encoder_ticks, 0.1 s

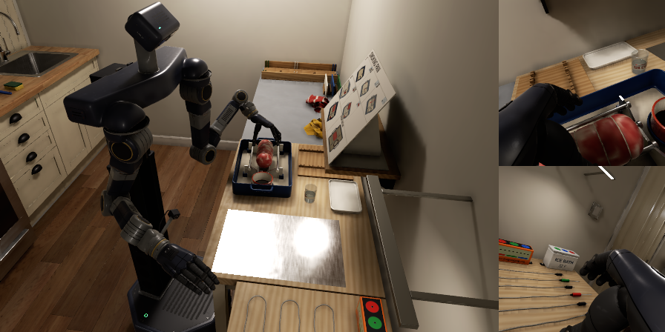R joints -8 -22 54 121 58 -39 -25, 403 -407 166, 66 1 -76, 70 -37 61, 79, tips 15 1 125, 21 94 126, 4 95 125, -12 93 122, -28 94 107. L joints 79 7 -8 115 52 -105 -28, 318 391 123, 19 -38 -90, -97 -23 -11, 95, tips 15 8 124, 21 -102 125, 4 -103 125, -12 -102 122, -27 -100 104. Torso joints 659. Base. Camera 712 -931 961, -28 77 -57, 94 34 1
1955,1803,2658,3423,2711,1601,1768,79,15,1,125,21,94,126,4,95,125,-12,93,122,-28,94,107,2944,2126,1953,3351,2638,853,1731,95,15,8,124,21,-102,125,4,-103,125,-12,-102,122,-27,-100,104,659,0,0,2048

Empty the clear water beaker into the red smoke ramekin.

1992,1788,2515,3461,2576,1624,1914,67,15,10,125,21,86,126,4,92,125,-12,90,122,-27,91,108,2943,2125,1967,3385,2659,900,1737,96,15,9,124,21,-102,125,4,-104,125,-12,-103,122,-28,-103,103,659,0,0,2048
